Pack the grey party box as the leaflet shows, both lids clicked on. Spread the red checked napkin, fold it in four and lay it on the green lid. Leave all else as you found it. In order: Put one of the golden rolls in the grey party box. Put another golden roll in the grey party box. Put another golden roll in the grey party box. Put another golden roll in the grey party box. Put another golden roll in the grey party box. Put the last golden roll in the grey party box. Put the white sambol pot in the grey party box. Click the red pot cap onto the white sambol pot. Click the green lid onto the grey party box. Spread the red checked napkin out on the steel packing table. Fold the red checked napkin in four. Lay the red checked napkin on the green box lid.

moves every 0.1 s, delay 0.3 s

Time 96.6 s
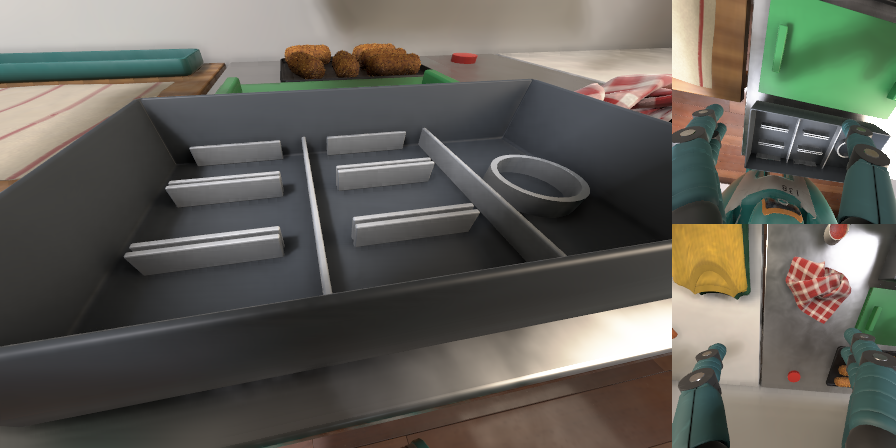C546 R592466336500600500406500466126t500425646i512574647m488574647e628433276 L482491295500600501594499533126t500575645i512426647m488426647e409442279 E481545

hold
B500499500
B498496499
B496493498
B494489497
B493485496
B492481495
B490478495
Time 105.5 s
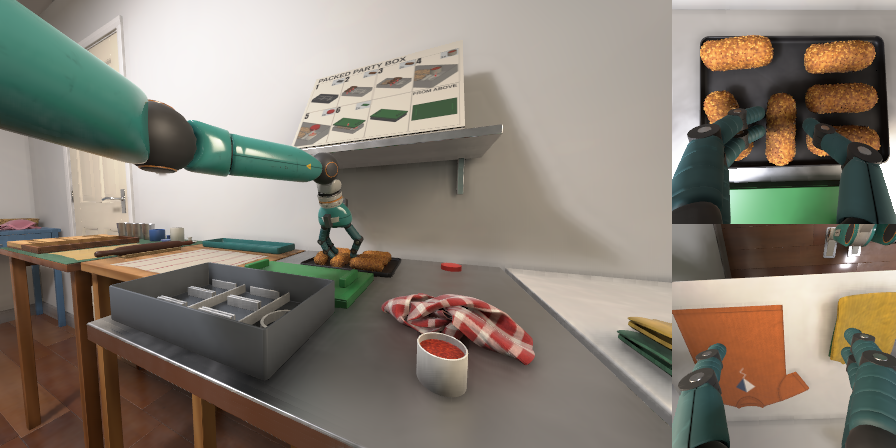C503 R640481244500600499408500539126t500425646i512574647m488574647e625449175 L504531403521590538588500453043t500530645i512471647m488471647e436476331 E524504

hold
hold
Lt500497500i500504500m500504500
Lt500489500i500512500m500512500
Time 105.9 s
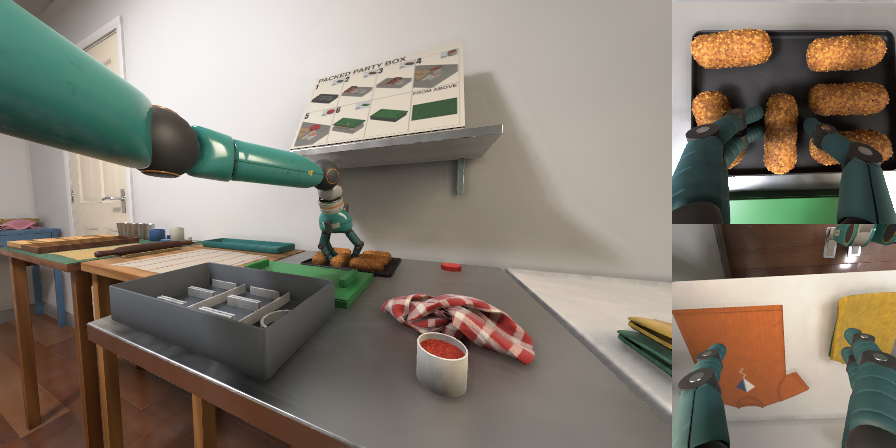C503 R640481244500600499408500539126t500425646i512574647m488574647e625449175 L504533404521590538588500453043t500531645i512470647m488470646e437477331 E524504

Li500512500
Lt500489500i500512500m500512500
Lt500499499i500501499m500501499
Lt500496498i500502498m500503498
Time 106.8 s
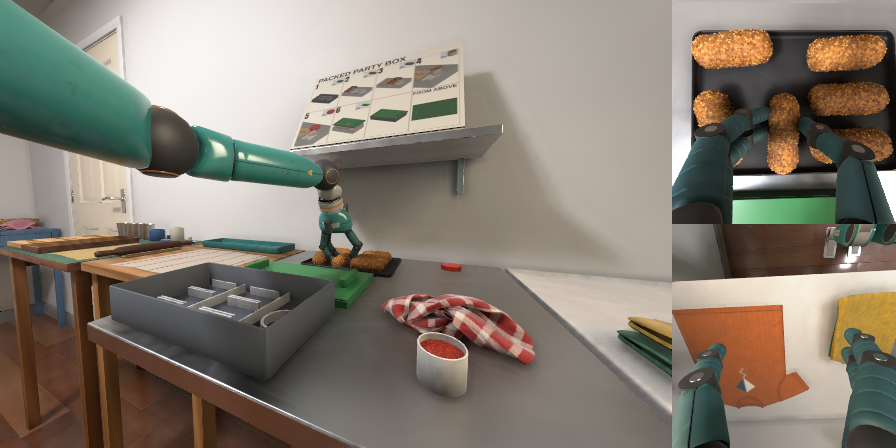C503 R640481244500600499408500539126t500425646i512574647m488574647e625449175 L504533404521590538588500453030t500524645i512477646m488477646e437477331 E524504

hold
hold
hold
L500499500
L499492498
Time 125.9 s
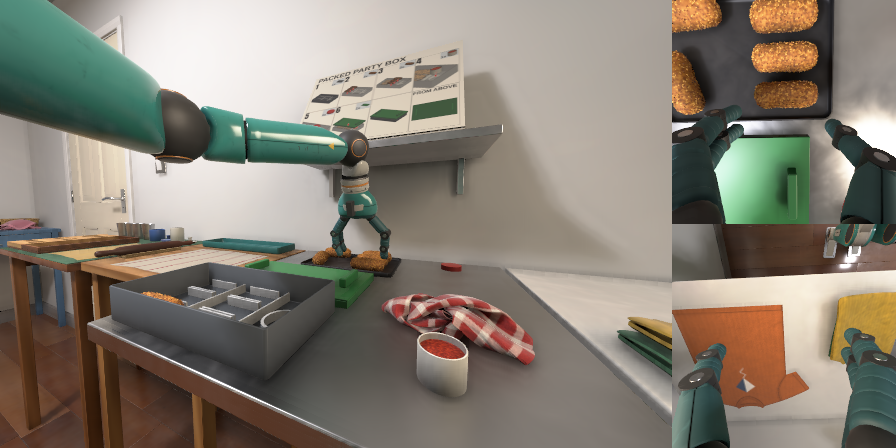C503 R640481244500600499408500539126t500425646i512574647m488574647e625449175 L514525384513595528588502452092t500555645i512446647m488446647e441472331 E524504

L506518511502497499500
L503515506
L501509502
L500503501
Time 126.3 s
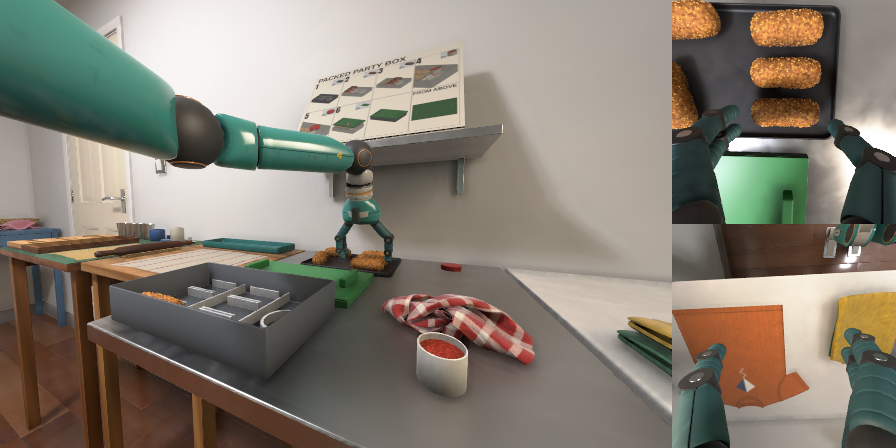C503 R640481244500600499408500539126t500425646i512574647m488574647e625449175 L518529389513594530590501457097t500558645i512443647m488444647e447475331 E524504

hold
hold
Lt500495500i500503499m500504500
Lt500487500i500511499m500512500
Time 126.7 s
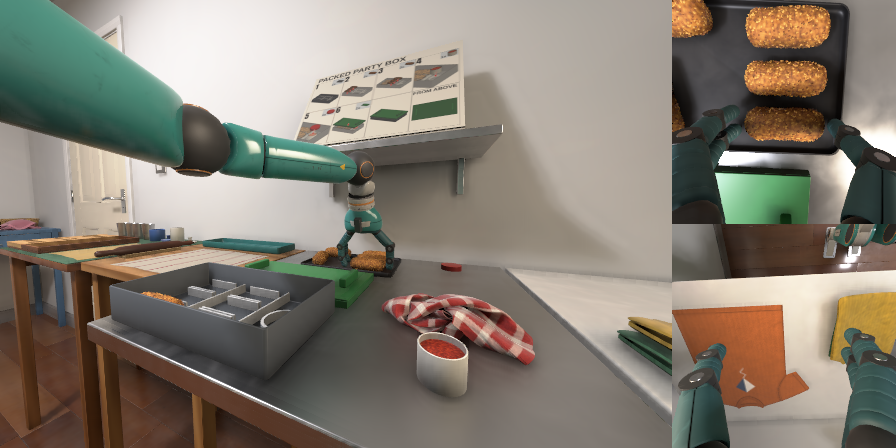C503 R640481244500600499408500539126t500425646i512574647m488574647e625449175 L519534391513594532591501458097t500558645i512443647m488444647e448477331 E524504

Li500511500
Li500512500m500512500
Lt500506500i500501500m500501500
Lt500502501i500502500m500503500
Lt500499501
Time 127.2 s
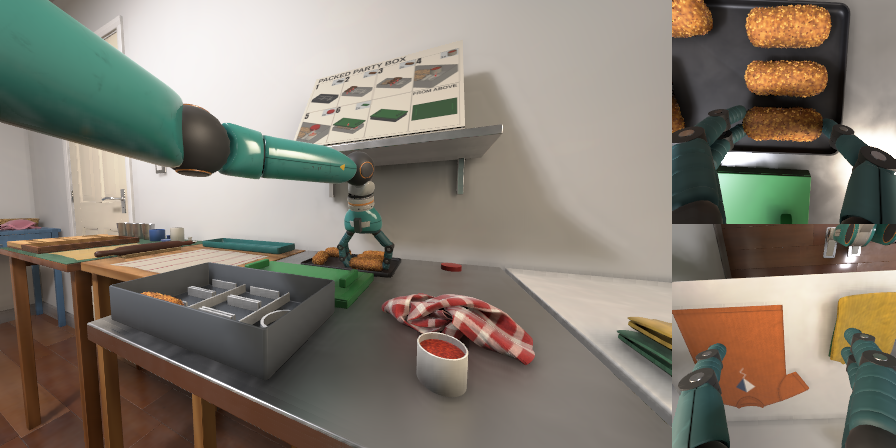C503 R640481244500600499408500539126t500425646i512574647m488574647e625449175 L518534391513594532591501458080t500549645i512452646m488451647e448477331 E524504

Lt500494500i500506500m500506500
Lt500494500i500506500m500506500
Lt500494500i500506500m500507500
Lt500494500
Li500505500
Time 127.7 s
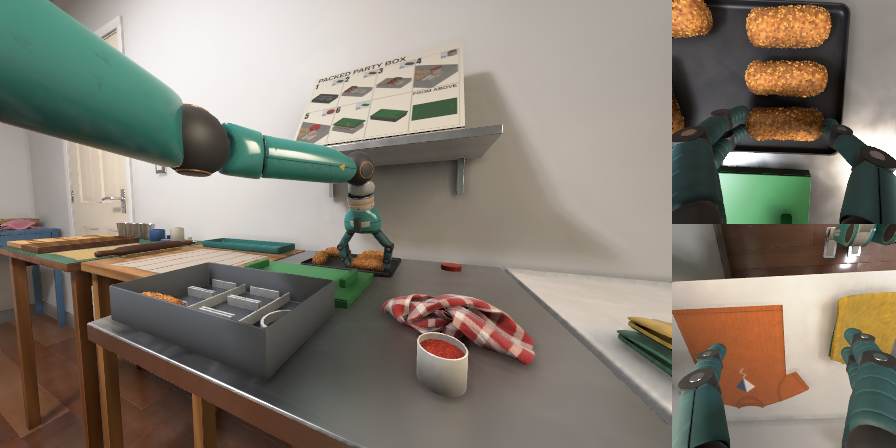C503 R640481244500600499408500539126t500425646i512574647m488574647e625449175 L518534391514594532591501458079t500551646i512455647m488454647e448477331 E524504

Lt500493500
hold
L500499499
L498492496
L495484492
L486477485t500494500i500505500m500506500
L476475477
L465478473499500500500
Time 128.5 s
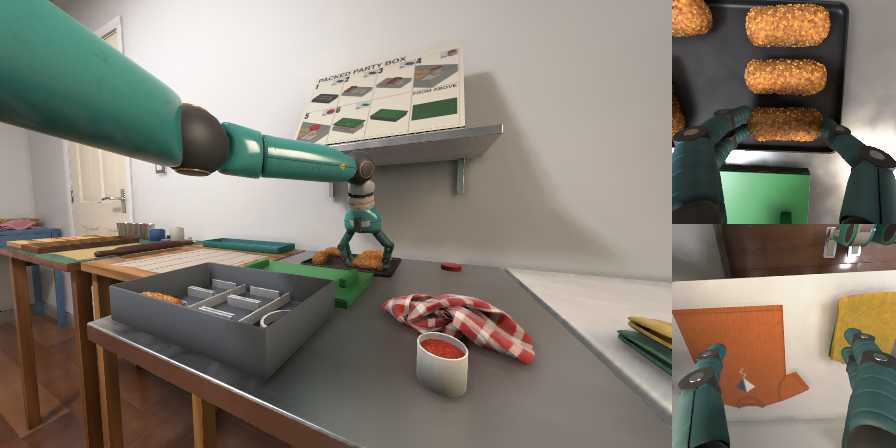C503 R640481244500600499408500539126t500425646i512574647m488574647e625449175 L518533390513594532591501458075t500549646i512457647m488456647e447476331 E524504

L459483471498500501500e451485492
L457487471497500501500e453483489
L456489472496500502500e457485487
L454492473494500503500t500494499i500504499m500506499e459490485
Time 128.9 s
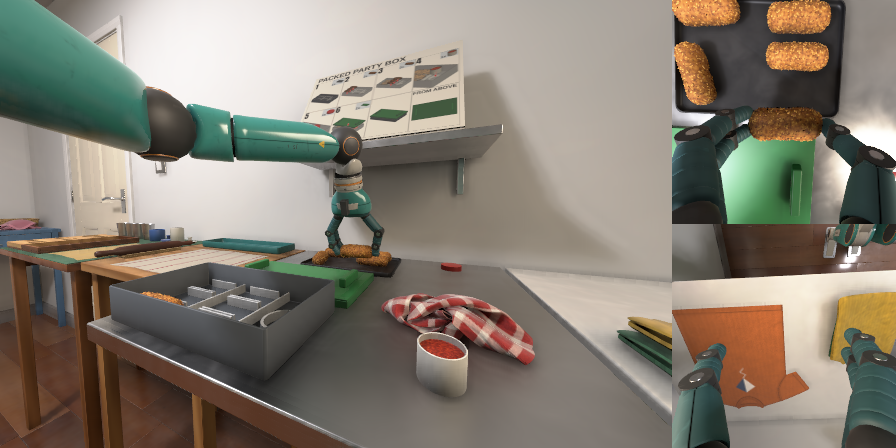C503 R640481244500600500408500539126t500425646i512574647m488574647e625449175 L509523382514594532591501458074t500548646i512458647m488457647e433471330 E524504

L453496474492500504500e461491483
L452496475492500504500
L453497476491500504500
L452499475491500504500
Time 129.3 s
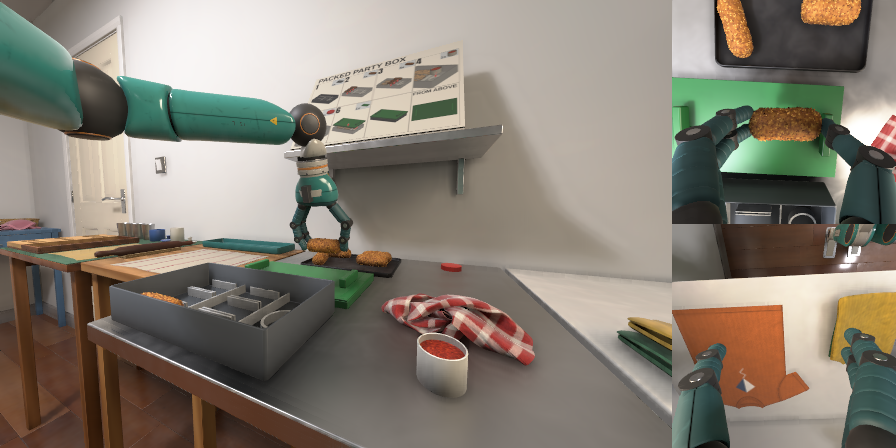C503 R640481244500600499408500539126t500425646i512574647m488574647e625449175 L490518369511596527591501458072t500547646i512459647m488458647e414465325 E524504

L453497476491500504500
L453497476491500504500
L454498475491500504500
L457500473492500503500t500493500i500504500m500506500
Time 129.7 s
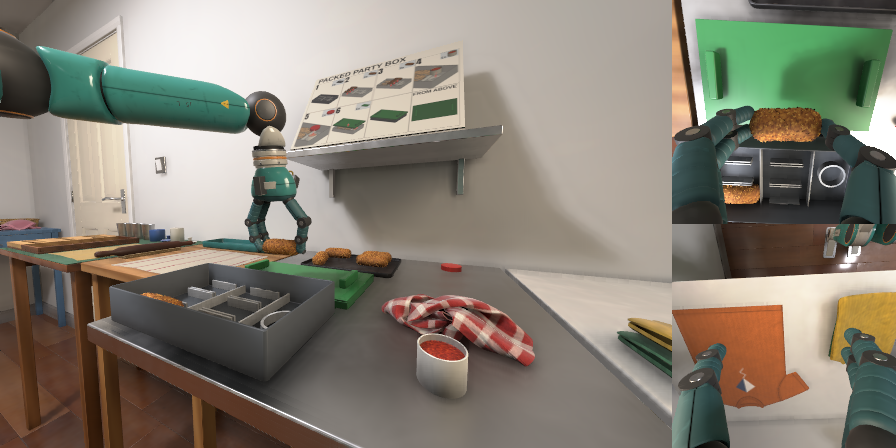C503 R640482244500600499408500539126t500425646i512574647m488574647e625449175 L469517358506599516591501458071t500547645i512460646m488459646e399461316 E524504

L463501472494500503500
L475502475
L486503481498500501500
L494502490
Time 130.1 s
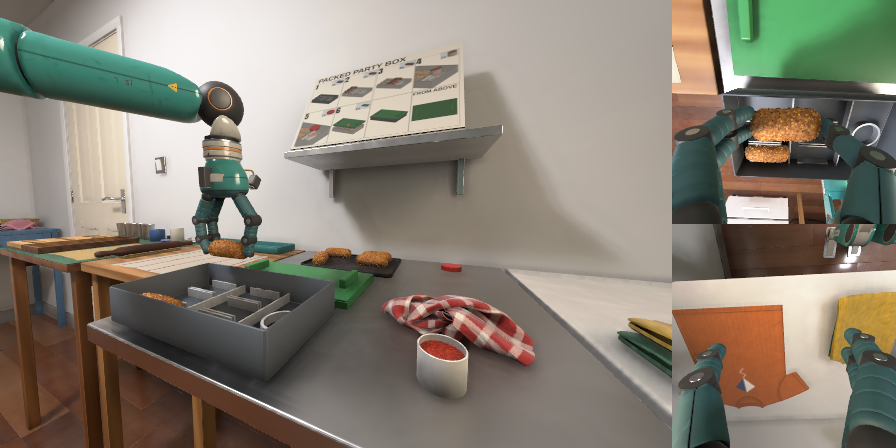C503 R640481244500600499408500539126t500425646i512574647m488574647e625449175 L449517347501600504591501458070t500547645i512460646m488459646e386456304 E524504

L498501497
L500500500
hold
L500501500
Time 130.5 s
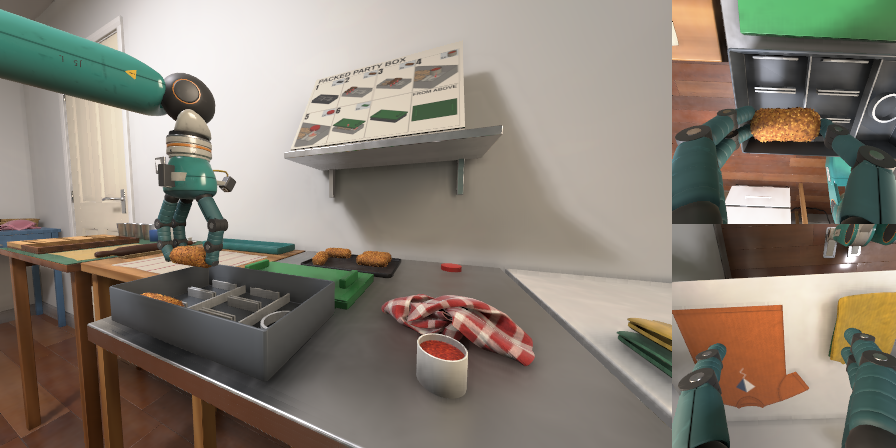C503 R640481244500600500408500539126t500425646i512574647m488574647e625449175 L442518339499600500591501458069t500546645i512461646m488459647e381452296 E524504

L499508500
L499516500
L499521500
L500521500
L500517500
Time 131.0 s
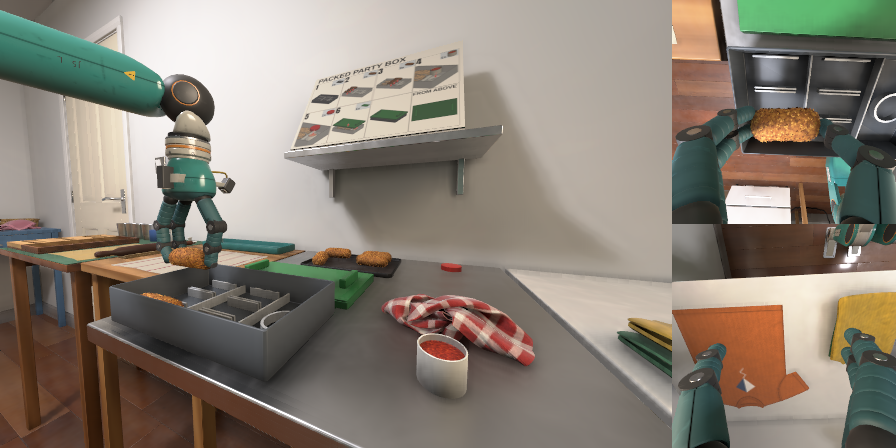C503 R640481244500600499408500539126t500425646i512574647m488574647e625449175 L441519339499600500591501458068t500545645i512461646m488460647e381452296 E524504

L500513500
hold
L500502500
hold
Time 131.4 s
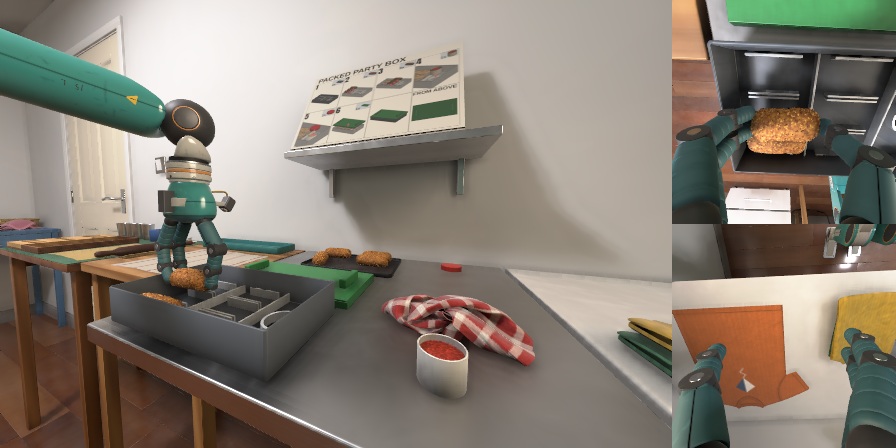C503 R640481244500600499408500539126t500425646i512574647m488574647e625449175 L441528339499600500591501458068t500545645i512461646m488460647e381454297 E524504

hold
L502500499t500497500i500502500m500503500
L503500498t500501500i500499500m500500501
L504500498t500502500i500498500m500498500
L505499498t500503500i500497500m500497500
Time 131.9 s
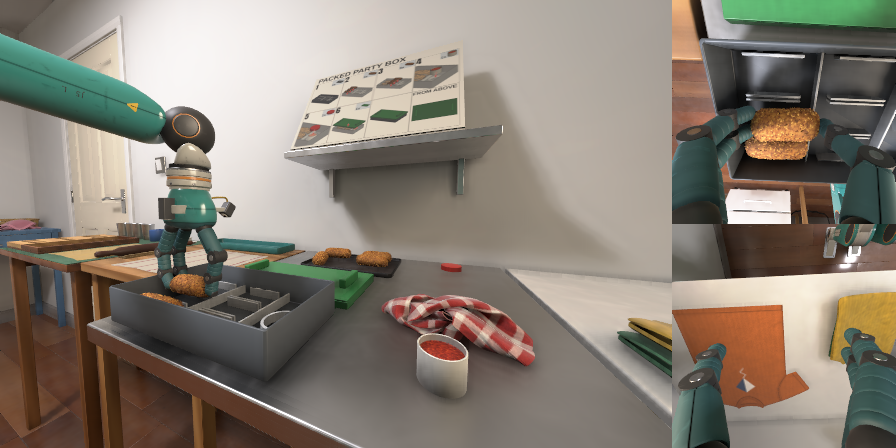C503 R640481244500600499408500539126t500425646i512574647m488574647e625449175 L441529339499600500591501458068t500545645i512461646m488460647e382454298 E524504

L504499498t500504500i500496500m500496499
L503500499501500500500t500507500i500489500m500491500
L502499500502500504500t500508500i500487500m500489500
L501497500504500508500t500505500
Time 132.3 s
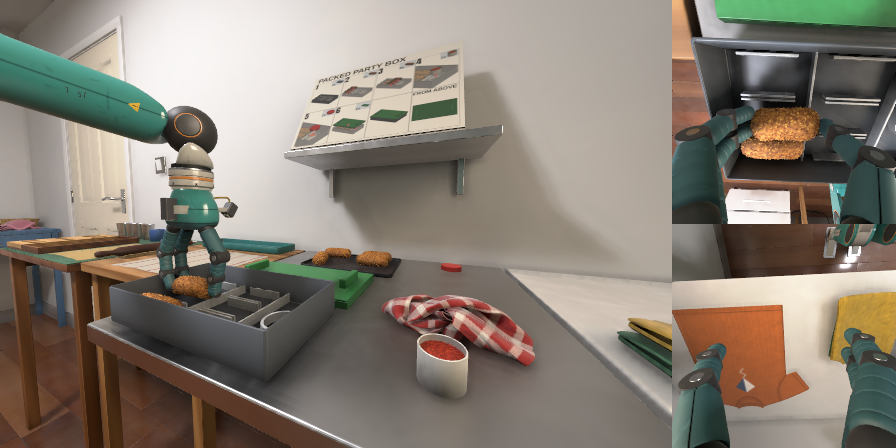C503 R640481244500600499408500539126t500425646i512574647m488574647e625449175 L443529338499600500591501458071t500547645i512460646m488458647e382455298 E524504

L501494499506500513500
L501493499507500516500i500498500
L502493500506500514500e514505517
L500495500505500511500
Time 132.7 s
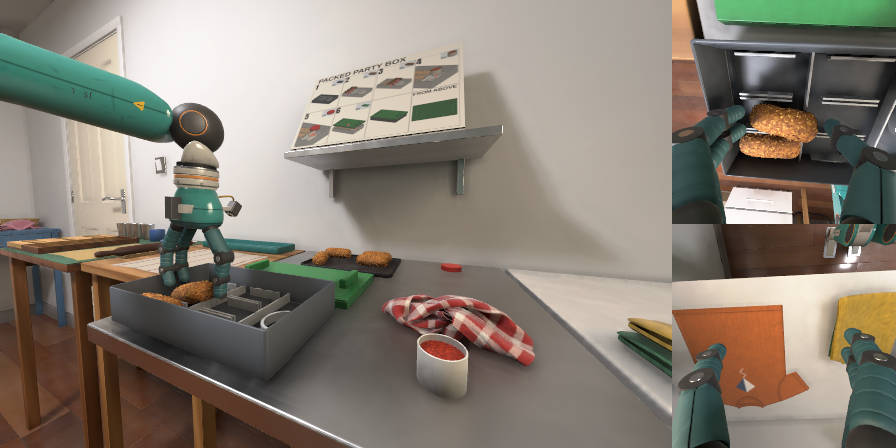C503 R640481244500600499408500539126t500425646i512574647m488574647e625449175 L444529338493600503590508458090t500555645i512448647m488448647e383456300 E524504

L496496501504500508500
L492498503502500505500
L488499506501500503500
L486499507
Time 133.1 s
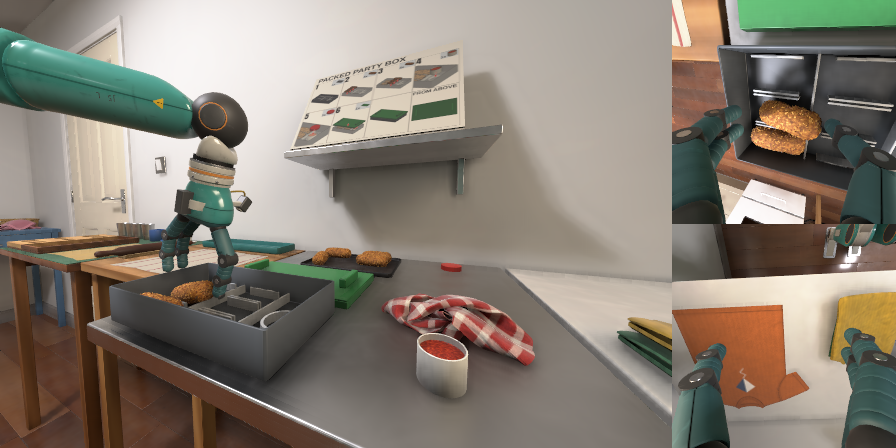C503 R640481244500600499408500539126t500425646i512574647m488574647e625449175 L443526338474596512587529460092t500555645i512446647m488446647e389458307 E524504

L490491505500500500500
L496482504500500499500
L506477510502500497500
L514478519504500495500
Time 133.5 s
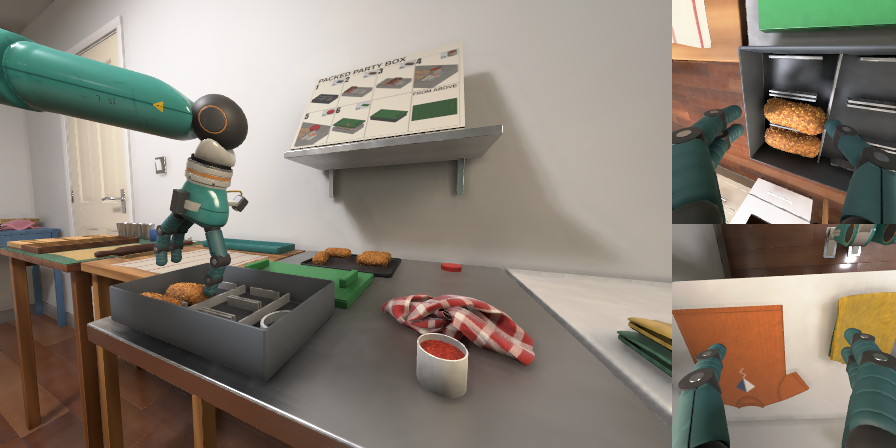C503 R640481244500600499408500539126t500425646i512574647m488574647e625449175 L439525340468594514585535461092t500555645i512446647m488446647e388458306 E524504

L523487529507501493500
L529497537509501491500
L532502541510501490500
L532503542510501490500e517508516
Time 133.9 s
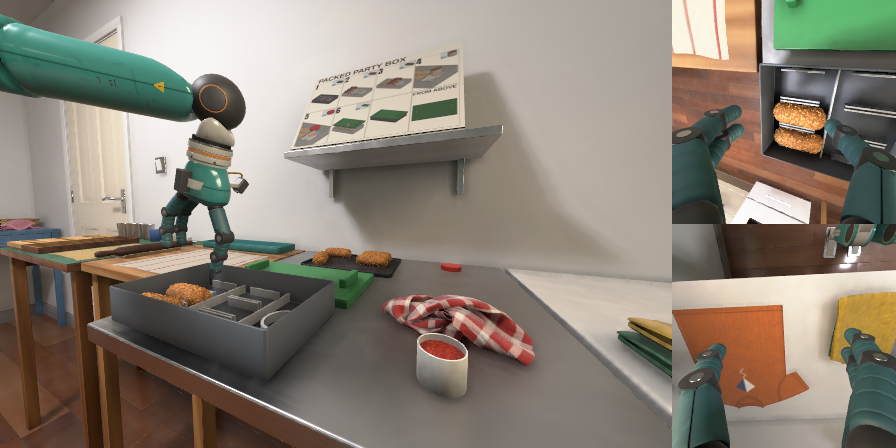C503 R640481244500600500408500539126t500425646i512574647m488574647e625449175 L441517345473595517587532461092t500555645i512446647m488446647e388456306 E524504

L532503542510501490500e517507515
L532503542510501490500
L532503542510501490500
L532503542511501489500
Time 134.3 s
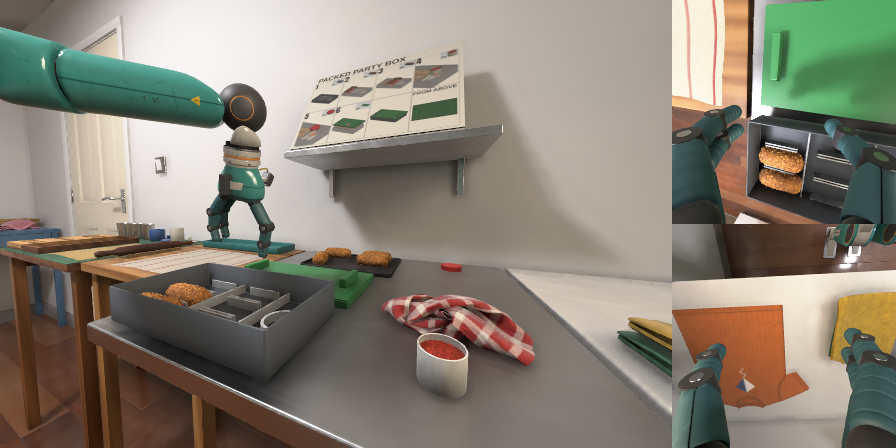C503 R640481244500600499408500539126t500425646i512574647m488574647e625449175 L454516362486594530590525464092t500555645i512446647m488446647e394460312 E524504

L532504542511501489500
L532504542511501490500
L532504542510501490500
L532505542509501491500
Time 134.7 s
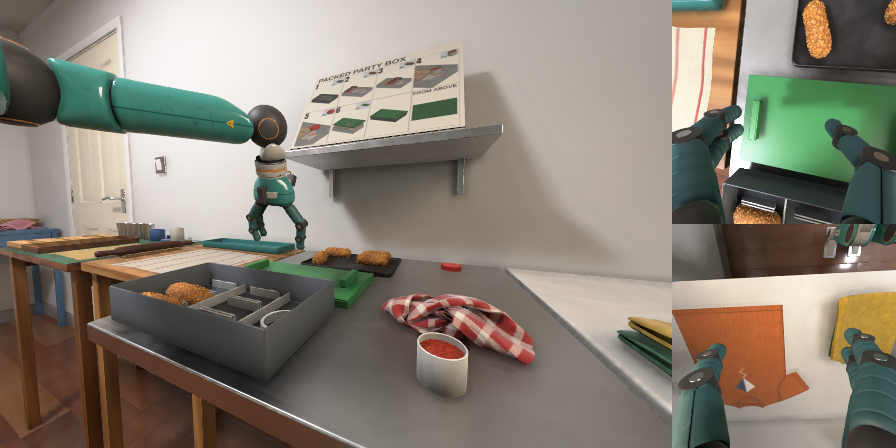C503 R640481244500600499408500539126t500425646i512574647m488574647e625449175 L468517380500590543593516466092t500555645i512446647m488446647e402464319 E524504

L531508543507500493500e531513513
L530511543505500495500
L528512542503500497500
L525513539
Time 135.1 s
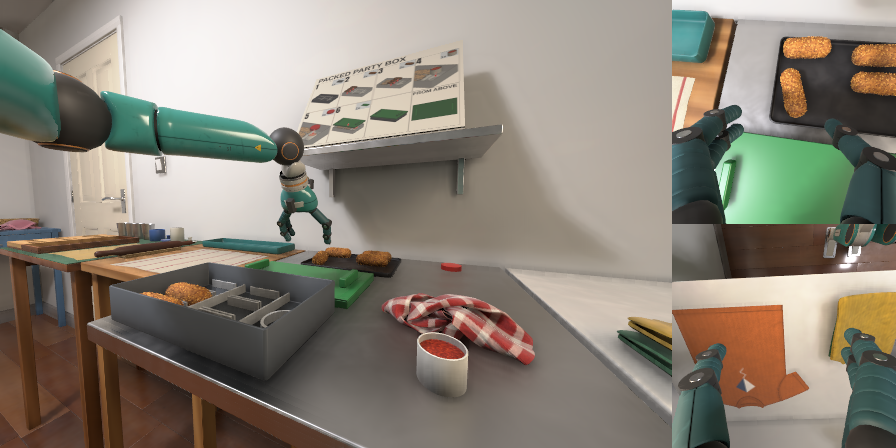C503 R640481244500600499408500539126t500425646i512574647m488574647e625449175 L482518399513582555594508466092t500555645i512446647m488446647e413471325 E524504

L519511530
L513507520
L506503510
L502501503
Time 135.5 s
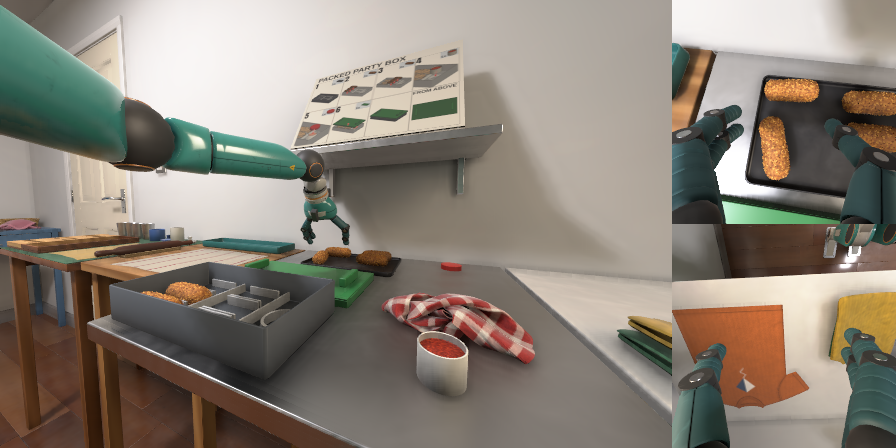C503 R640481244500600499408500539126t500425646i512574647m488574647e625449175 L494523417517579558594504467092t500555645i512446647m488446647e431476330 E524504

hold
hold
L502502506t500503500i500498500m500498500
L504505512498499500500
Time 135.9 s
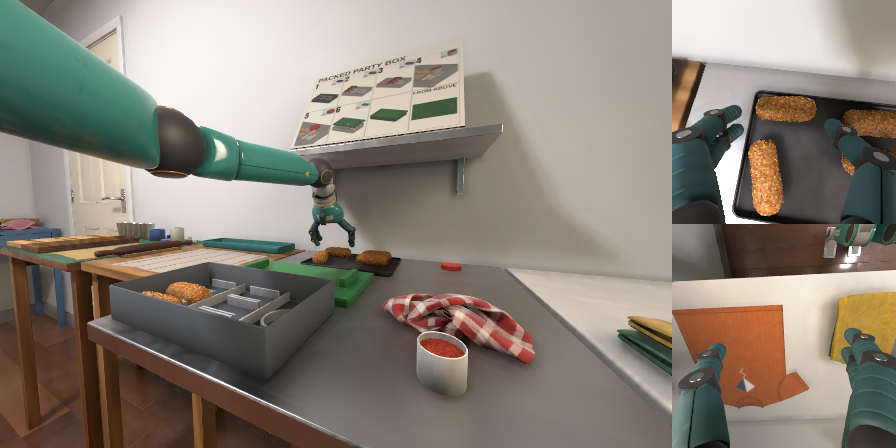C503 R640481244500600499408500539126t500425646i512574647m488574647e625449175 L498525422517579559594505467092t500555645i512446647m488446647e439477331 E524504

L506511514i500498500m500498500
L505517514498499500500t500501500
L503518510
L502514505
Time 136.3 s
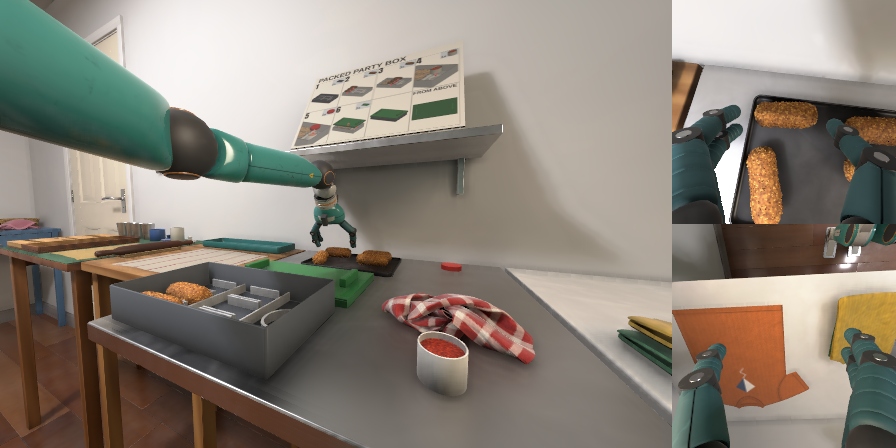C503 R640481244500600499408500539126t500425646i512574647m488574647e625449175 L499526425517580558594504467096t500557645i512445647m488445647e444478331 E524504

L500508502
hold
Lm500501500
hold
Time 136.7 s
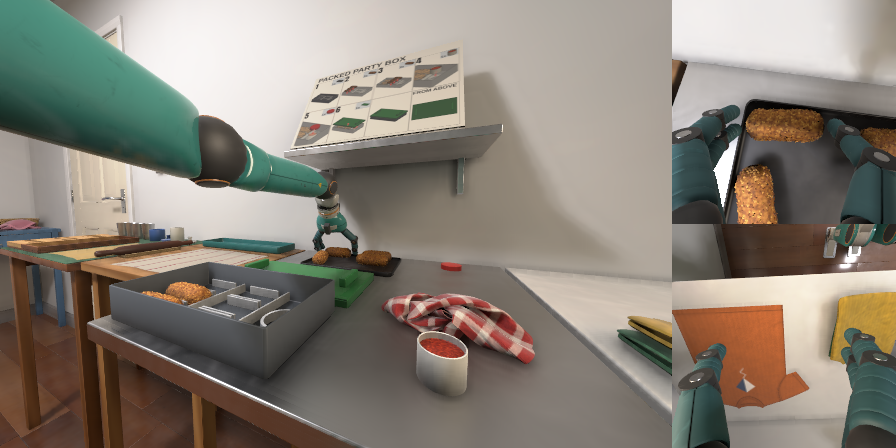C503 R640481244500600499408500539126t500425646i512574647m488574647e625449175 L500533429516581557595504468097t500558645i512444647m488443647e455481330 E524504

Lt500495500i500504500m500501500
Lt500488500i500512500m500501500
Li500512500
Lt500492500i500512500m500501500
Lt500506500i500499500m500502500
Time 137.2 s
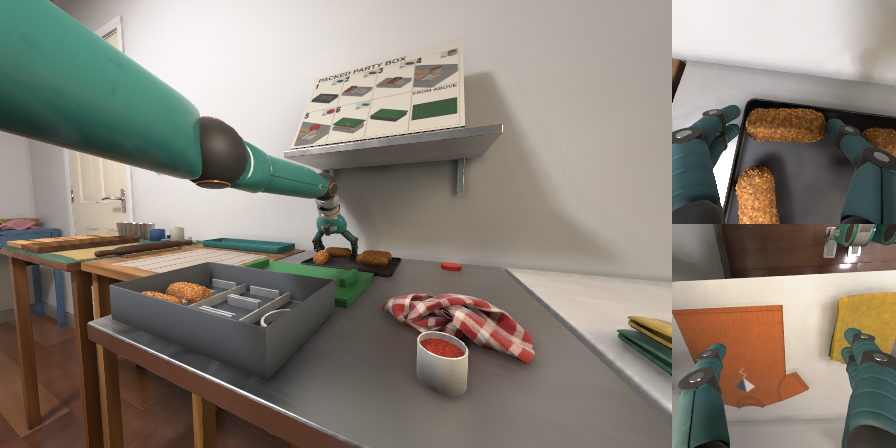C503 R640481244500600499408500539126t500425646i512574647m488574647e625449175 L500533429516581557595504468095t500556645i512446647m488442646e455481330 E524504

Lt500503501i500502500m500506501
Lt500500501
Lt500496500i500505500m500508501
Lt500495500i500505500
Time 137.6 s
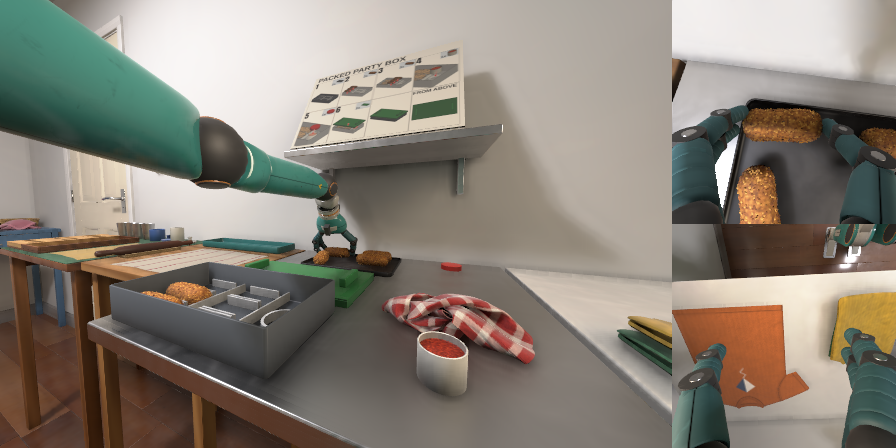C503 R640481244500600499408500539126t500425646i512574647m488574647e625449175 L500533429516581557595504468086t500551646i512453647m488442646e455481330 E524504

hold
Li500505500
hold
hold
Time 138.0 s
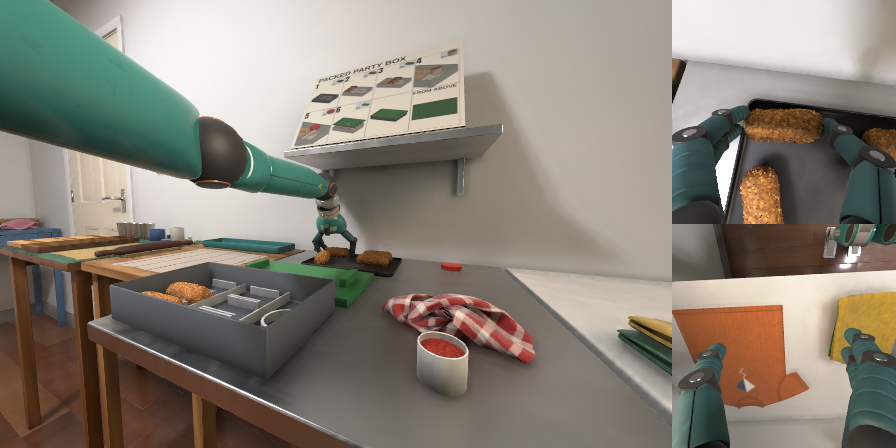C503 R640481244500600499408500539126t500425646i512574647m488574647e625449175 L500533429516581557595504468083t500550646i512455647m488445647e455481330 E524504

hold
L501499499
L499492496
L496485492t500496500i500505500m500505500
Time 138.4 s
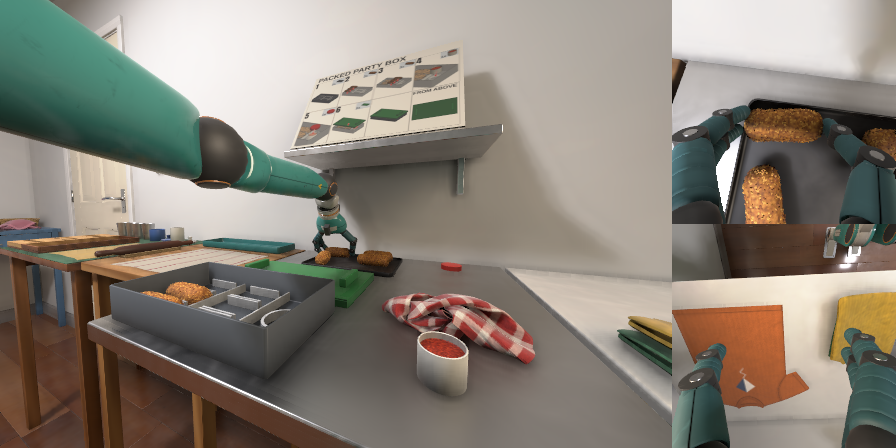C503 R640481244500600499408500539126t500425646i512574647m488574647e625449175 L500533429516581557595504468082t500550646i512456647m488445647e455481330 E524504

L489479485t500496500m500505500
L484478477t500496500i500503500m500504500
L478480470499500501500t500496500i500503500m500504500
L473483463m500506500
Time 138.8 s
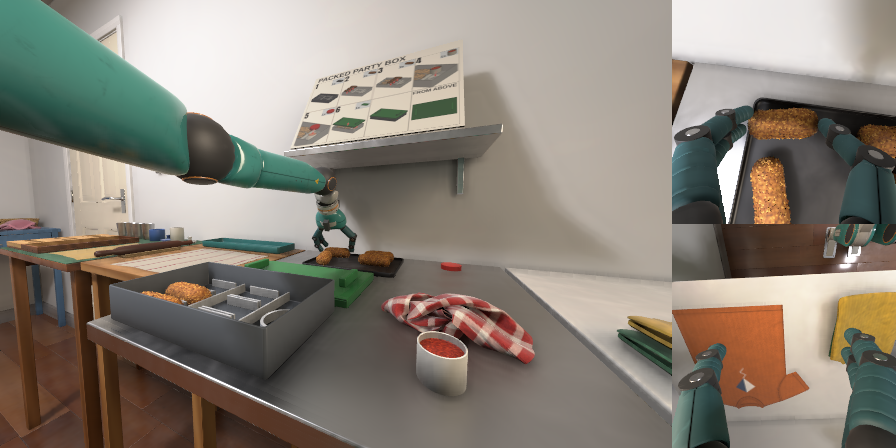C503 R640481244500600499408500539126t500425646i512574647m488574647e625449175 L499529426516581557595504468075t500547646i512459647m488450647e450480331 E524504

L476487467498501501500t500497500m500510500
L487494483t500496500m500504500
Lm500505500
L501501500499500500500i500502500m500501500
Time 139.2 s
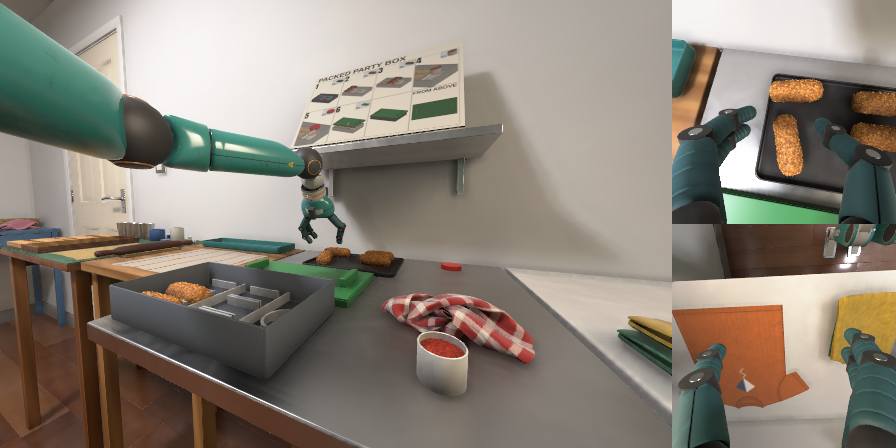C503 R640481244500600500408500539126t500425646i512574647m488574647e625449175 L489521413515581557595505468067t500543646i512462647m488455647e428474329 E524504

Li500501500
Lt500498500i500501500m500501500
Lt500506500i500492500m500496500
Lt500515500i500484500m500487500
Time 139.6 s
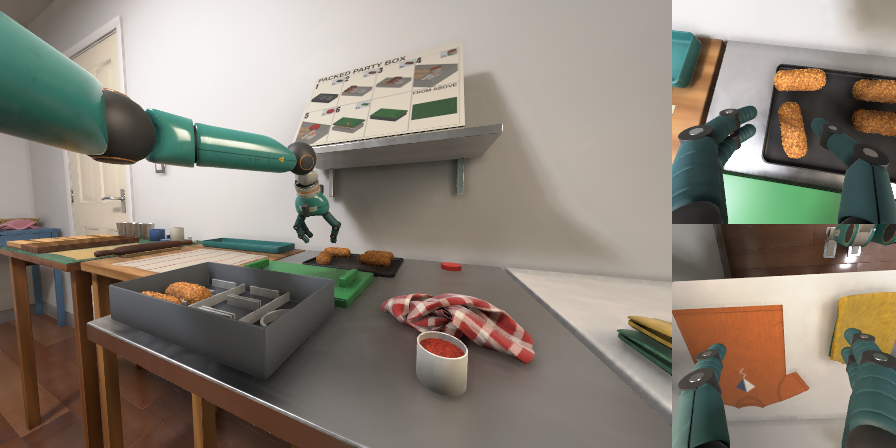C503 R640481244500600499408500539126t500425646i512574647m488574647e625449175 L488520410515582555594504467061t500540646i512463647m488460647e423473328 E524504

Lt500516500i500484500m500486500
Lt500511499
hold
hold
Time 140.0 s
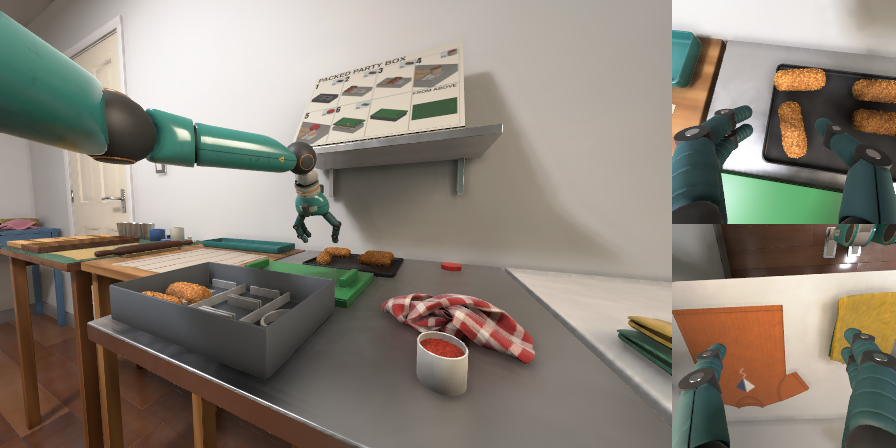C503 R640481244500600499408500539126t500425646i512574647m488574647e625449175 L488520410515582555594504467077t500548646i512454647m488454647e423473328 E524504

hold
Li500499500
hold
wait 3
L501501502
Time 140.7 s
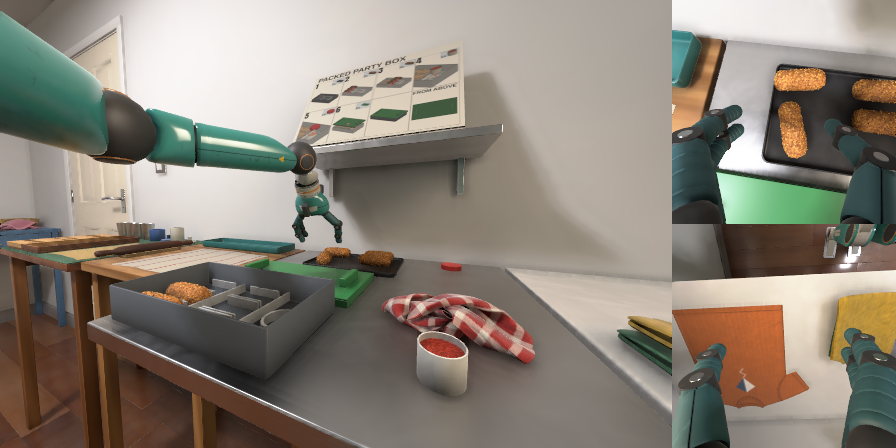C503 R640481244500600499408500539126t500425646i512574647m488574647e625449175 L488520410515582555594504467091t500555645i512446647m488446647e423473328 E524504

L506504508500499500500
L512507515501498500500
L519511524501498499500
L522514529501498499500
L519515526501498500500
L514515521
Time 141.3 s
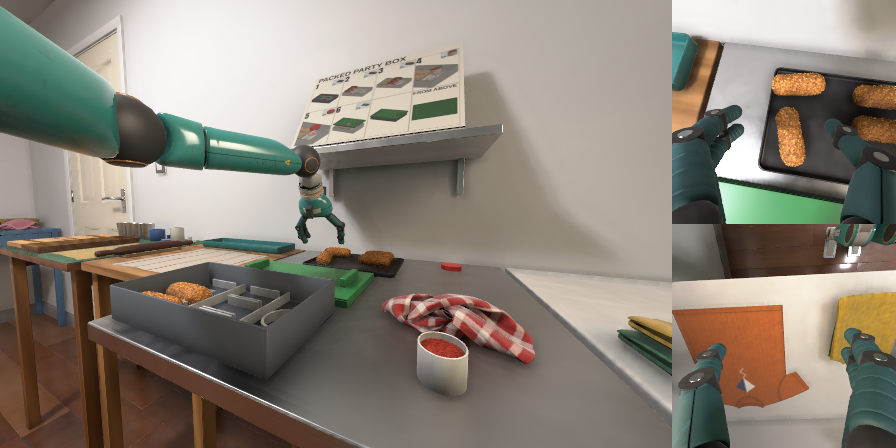C503 R640481244500600499408500539126t500425646i512574647m488574647e625449175 L490522413515582556595504469092t500555645i512446647m488446647e428474329 E524504

L510514517
L508513513
L509508507500501500500
L511504501499502500500
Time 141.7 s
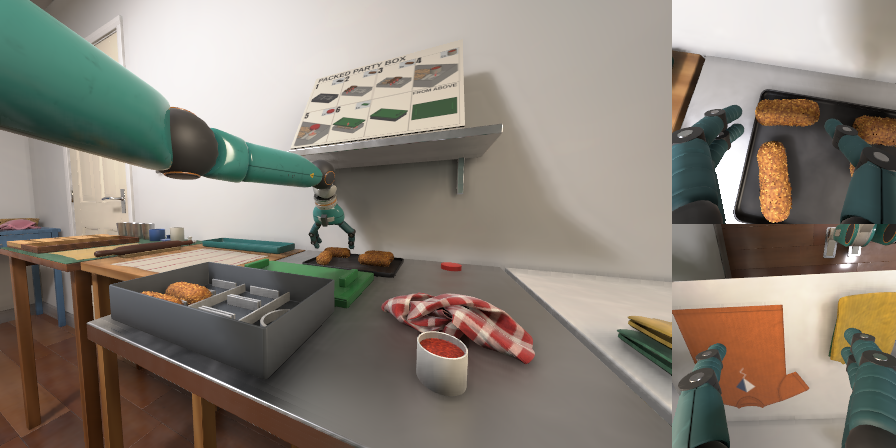C503 R640481244500600499408500539126t500425646i512574647m488574647e625449175 L498528424514581556596504471092t500555645i512446647m488446647e446478331 E524504

L512501497498502500500
L511502495
L507504494499501500500
L502506494m500503500
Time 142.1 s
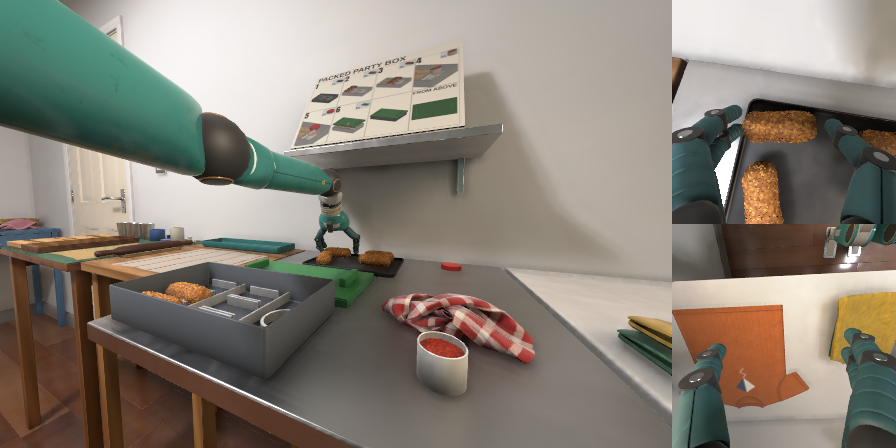C503 R640481244500600499408500539126t500425646i512574647m488574647e625449175 L502531428515582556595504470092t500555645i512446647m488446647e457480330 E524504

L499505496
L500505497499500500500m500505500
hold
L500504499m500506500
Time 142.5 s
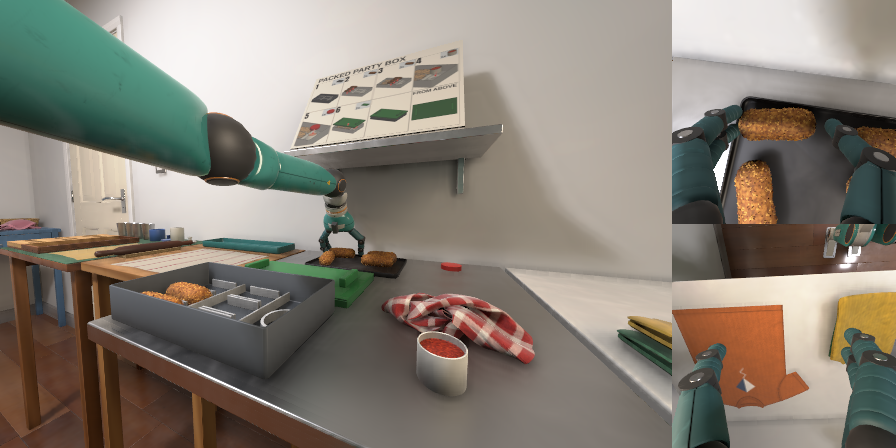C503 R640481244500600499408500539126t500425646i512574647m488574647e625449175 L505532426515582555595504468093t500555645i512446647m488443647e458480330 E524504

Lm500507501
L500502499t500499500m500504501
L501499500t500496500i500503500m500506501
L502497501t500494501i500504500
